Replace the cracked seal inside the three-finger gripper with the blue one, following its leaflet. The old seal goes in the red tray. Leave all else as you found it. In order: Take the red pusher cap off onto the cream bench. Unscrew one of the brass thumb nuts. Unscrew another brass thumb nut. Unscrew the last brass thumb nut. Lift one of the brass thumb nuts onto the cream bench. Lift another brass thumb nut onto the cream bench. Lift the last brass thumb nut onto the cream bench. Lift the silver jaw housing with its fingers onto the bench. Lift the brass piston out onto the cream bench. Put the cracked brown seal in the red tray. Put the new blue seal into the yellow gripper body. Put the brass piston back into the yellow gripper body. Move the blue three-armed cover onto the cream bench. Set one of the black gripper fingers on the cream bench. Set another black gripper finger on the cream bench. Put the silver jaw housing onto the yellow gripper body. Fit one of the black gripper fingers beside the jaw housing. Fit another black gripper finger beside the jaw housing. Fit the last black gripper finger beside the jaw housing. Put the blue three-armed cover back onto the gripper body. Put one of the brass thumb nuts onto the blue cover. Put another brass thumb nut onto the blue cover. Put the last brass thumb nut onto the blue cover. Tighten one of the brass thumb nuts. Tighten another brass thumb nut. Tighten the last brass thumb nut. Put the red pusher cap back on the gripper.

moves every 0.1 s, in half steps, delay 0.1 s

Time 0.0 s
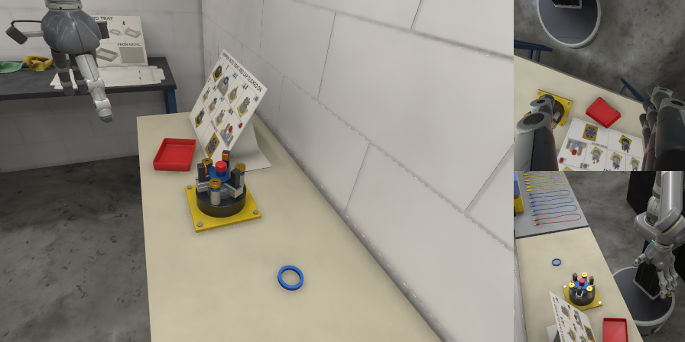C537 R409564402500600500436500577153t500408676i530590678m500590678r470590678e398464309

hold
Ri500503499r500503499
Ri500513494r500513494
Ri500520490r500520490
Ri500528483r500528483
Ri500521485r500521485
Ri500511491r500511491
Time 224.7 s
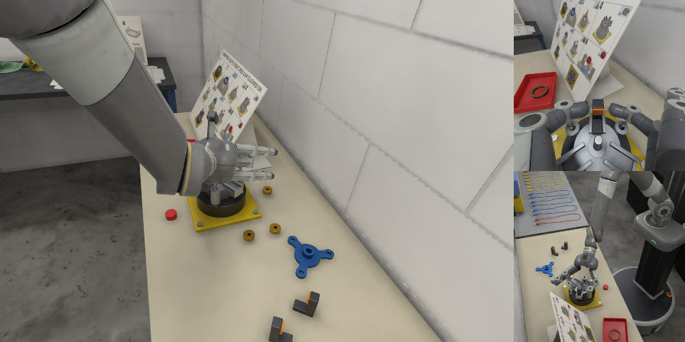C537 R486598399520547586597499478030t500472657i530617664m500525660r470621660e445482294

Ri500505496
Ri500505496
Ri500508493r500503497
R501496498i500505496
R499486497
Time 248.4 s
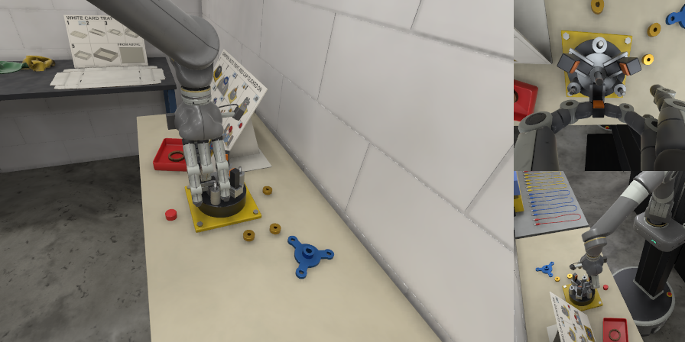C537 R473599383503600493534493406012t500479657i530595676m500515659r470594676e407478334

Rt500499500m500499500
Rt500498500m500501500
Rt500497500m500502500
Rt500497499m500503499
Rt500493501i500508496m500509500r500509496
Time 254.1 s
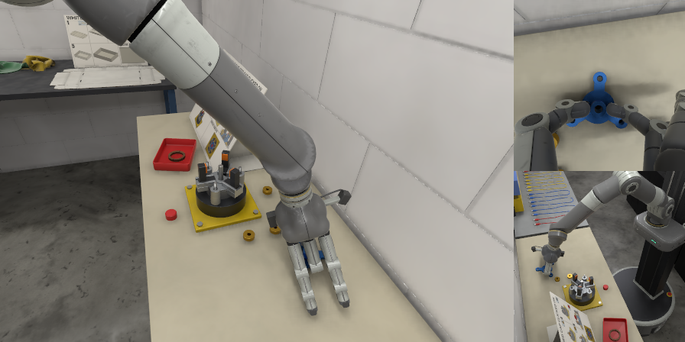C537 R537625346532595500512496401025t500472658i530625657m500520660r470623658e441496330

Rt500507497i500493506m500491495r500496503
Rt500509497i500493506m500488494r500493506
Ri500492506r500493505
Rt500509497i500492506m500488495r500495504
Ri500492506r500495503
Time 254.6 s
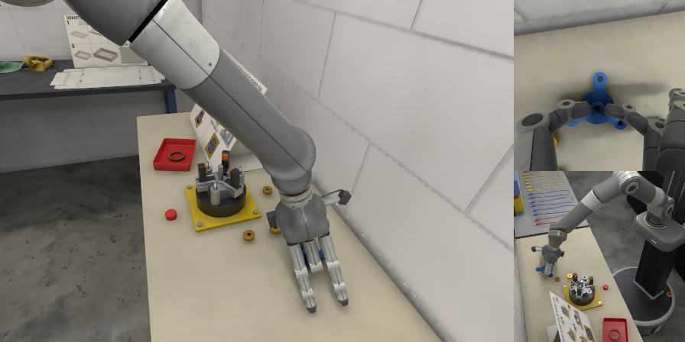C537 R537625346532595500512496401021t500475657i530616664m500518659r470613666e441496330

Ri500492505r500493504
Rt500507497i500492505m500489495r500494504
Rt500508497i500492505m500488495r500492505
Rt500508496i500492505m500487494r500492505
R500500500r500493504
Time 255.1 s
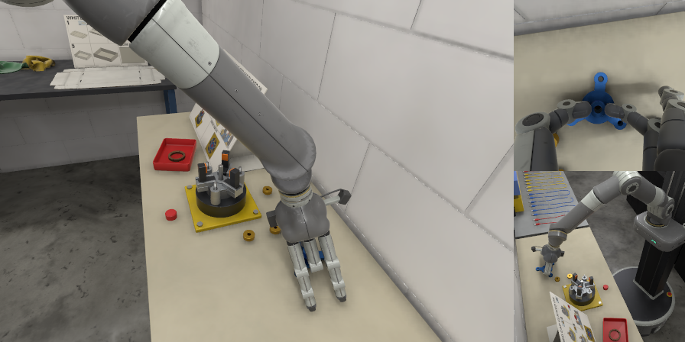C537 R537625346532595499512495401020t500475658i530604672m500519660r470609669e441496330

R500492500r500493504
R500482500
R500464500r500494503
R497448501t500506497m500491496r500495503
R487434509500498500500t500505498m500493497r500495502
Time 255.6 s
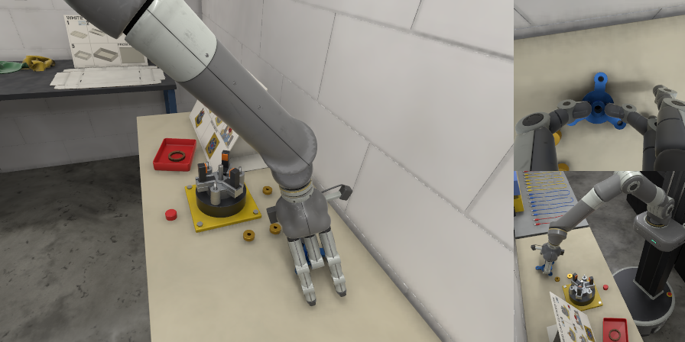C537 R537619346532595500512496401020t500475658i530599675m500519660r470601674e438492329

R475430520499494502500m500491496
R466430528500492500500t500506497m500489495
R460436534500490500500t500507496m500488494r500497501
R457438534499490502500t500508496
R456438536499490502500m500490495
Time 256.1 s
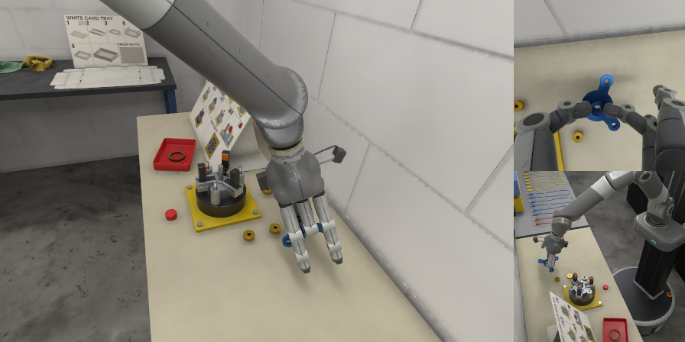C537 R528601353532595502519496402018t500476658i530599675m500517659r470596676e425481326

R453442537500490500500t500510496m500488494
R452448538500490500500
R446464544499490502500
R439482547499492502500
R436494552500492500500
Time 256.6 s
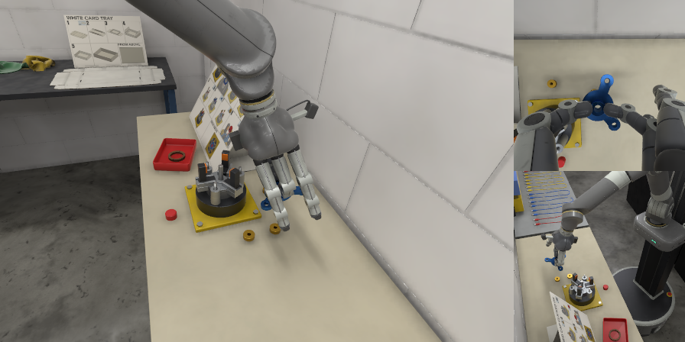C537 R514587364531595505528496404017t500477658i530599675m500517660r470595676e413474323

R435498551500492500500
R435496551499492502500
R435498551499492502500
R435498554500492500500e475492498
R437500550500492500500e478492498
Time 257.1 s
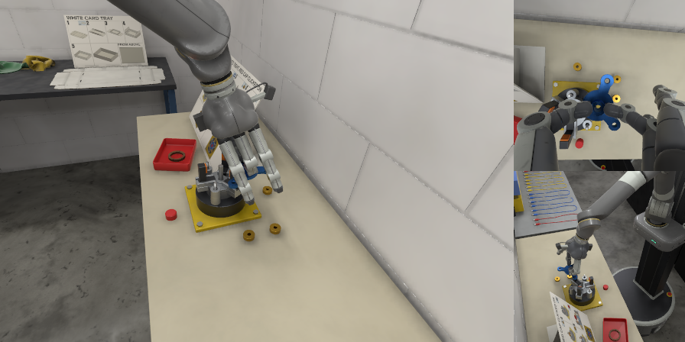C537 R495587379531595507535496407017t500477658i530599675m500517660r470595676e404471324

R446506539501492503500e482498505
R460516529501494503500e488504511
R479524518e497506512
R491526506
R500516500
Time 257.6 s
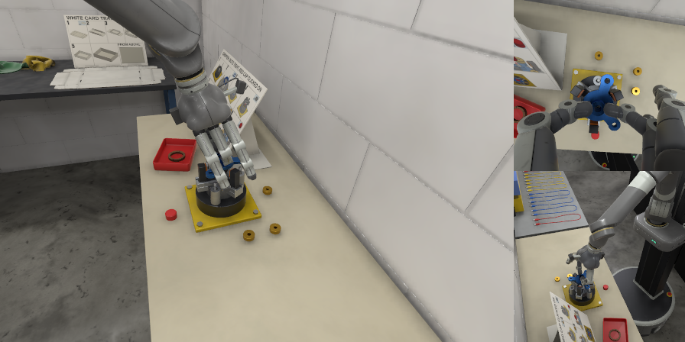C537 R484591387530595509540496408017t500477658i530599675m500517660r470595676e401472327

hold
hold
hold
R500500500500496500500
R500500500499490502500
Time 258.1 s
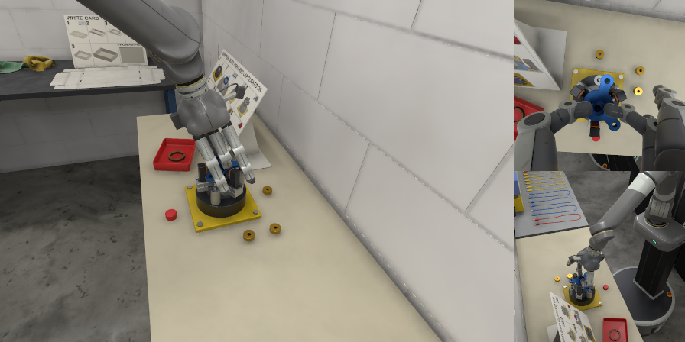C537 R484592387530595509540496409017t500477658i530599675m500517660r470595676e402472327

R500500500498486503500
R500498500498484503500
R502500501497484505500
R502500501497484505500
R502500501498484503500
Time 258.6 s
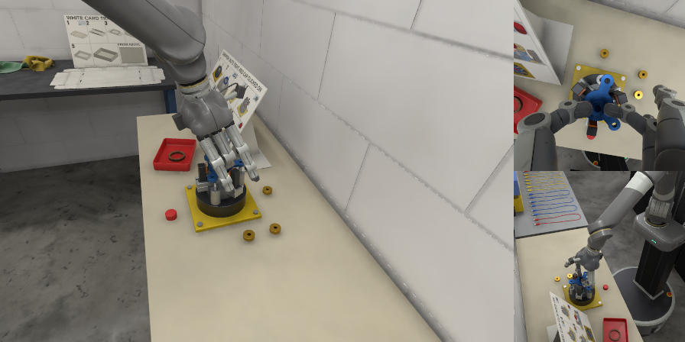C537 R485593388525596510553495415017t500477658i530599675m500517660r470595676e405473326

R500500500498486503500
R500502500498490503500
R500504500499494502500
R500504500
R500502500
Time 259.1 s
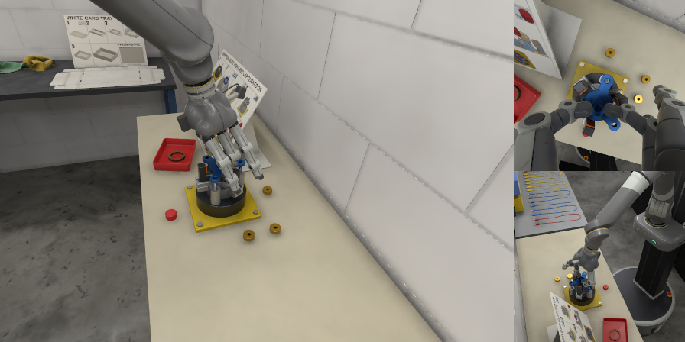C537 R485593388522597511561495421017t500477658i530599675m500517660r470595676e407473325

hold
hold
hold
hold
R500502500
R500504500
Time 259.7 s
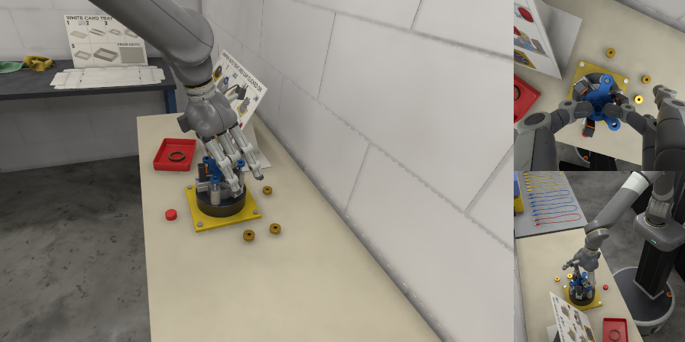C537 R485594388522597511561495421017t500477658i530599675m500517660r470595676e407473326

R500506500
R499504497
R499504497
R500502500
R500502500
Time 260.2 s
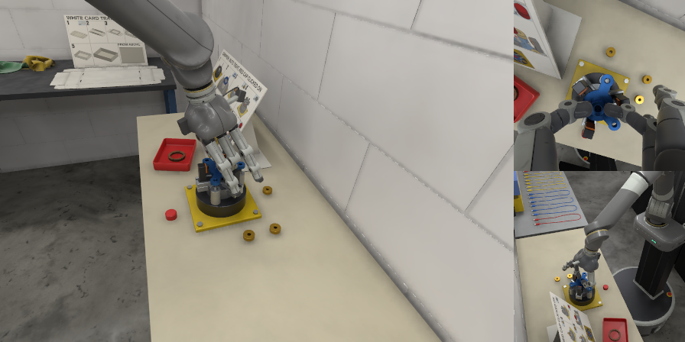C537 R485595388522597511561495421017t500477658i530599675m500517660r470595676e408473326

hold
hold
hold
R500498500501506498500t500508495m500490496
R498498499503512495500t500507496m500491497
R498500499506516490500m500492497
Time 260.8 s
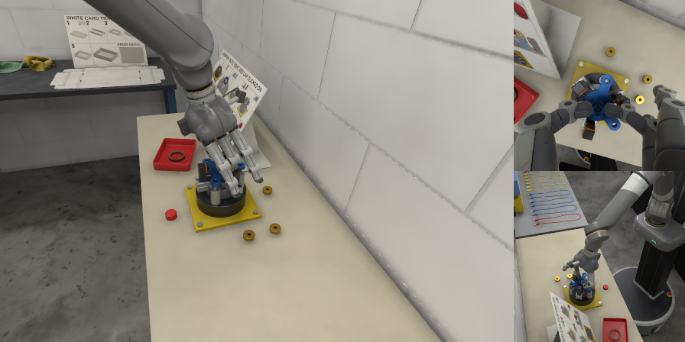C537 R485595388523597511558495419017t500477658i530599675m500517660r470595676e406473326

R498500499508520488500t500506497m500493497
R498502499509522486500t500505497
R498502499508522484500
R498502499505518484500t500504498m500493496
R498504499503516488500
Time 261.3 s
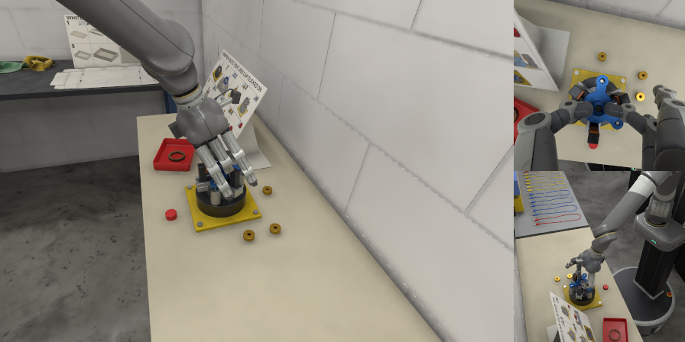C537 R485596388538592512542495409017t500478657i530599675m500518662r470595676e397473329

R498506499502510494500
R499508497502504497500
R499508497501502498500
R501508498
R501510498t500504498
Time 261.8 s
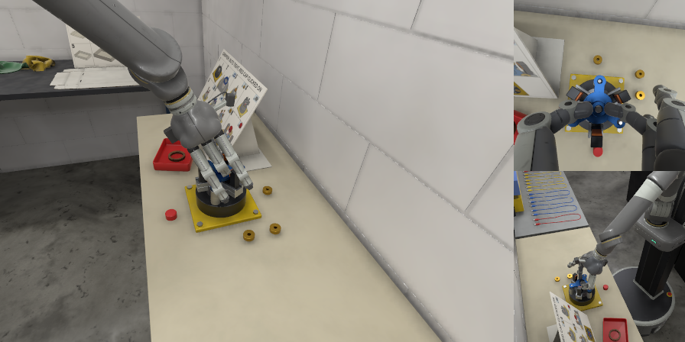C537 R484597388543590512535495407018t500477658i530599675m500518662r470595676e395474332

R501508498
R499506497
R498504499
hold
hold
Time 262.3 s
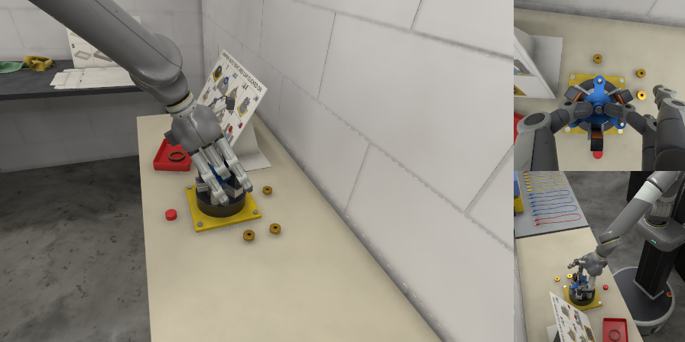C537 R485599388543590511535495407018t500477658i530599675m500518661r470595676e395475333

hold
R499502497t500502499m500496498
Rt500499500m500499500
Rt500498500m500502500
Rt500497500m500504500
Rt500496500m500505500
Rt500496500i500509494m500507500r500511494
Rt500498500i500514491m500505499r500517491
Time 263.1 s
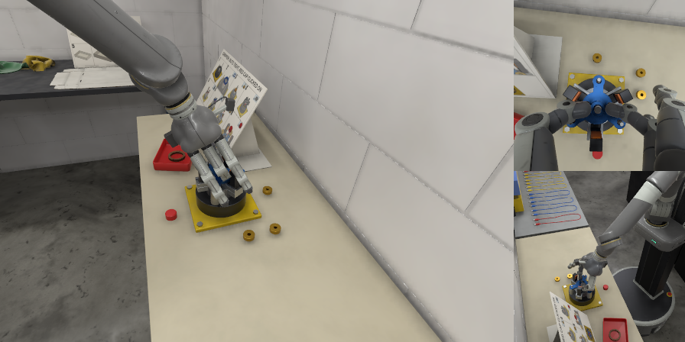C537 R484600387543590511535495407025t500474658i530600675m500522661r470595676e395475333

Ri500516490m500503499r500517490
Ri500516489r500515490
Ri500511491r500513491
Rt500501500r500510493
Ri500505496r500506495
